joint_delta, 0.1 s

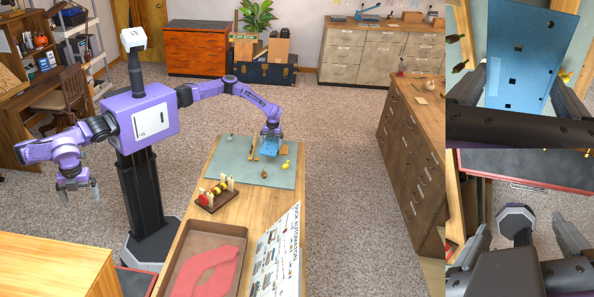R joints 144 85 60 99 -22 -147 109, 418 -481 333, 0 0 -100, -57 -82 0, 94. L joints 97 84 75 90 -60 -98 -27, 461 528 119, 0 0 -100, 89 46 0, 92. Torso joints 801. Base. Camera 1393 -713 1130, -60 57 -56, 69 72 -1

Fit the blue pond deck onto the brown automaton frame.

R500501500500500500500500 L524479500586515471579490 B500500500
